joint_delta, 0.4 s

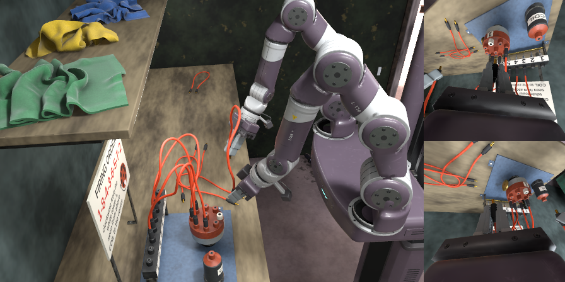R joints 13 11 20 136 -60 -26 20, 401 -180 1071, 50 28 -82, -49 87 0, 14. L joints -18 13 15 139 -20 -24 5, 398 45 1081, 51 -31 -80, 56 83 3, 13. Torso joints 814. Base. Camera 430 814 1831, 3 -81 -58, -100 1 -6

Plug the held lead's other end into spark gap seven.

R585561483445459502521487 L406604497354668551471487 B500500500
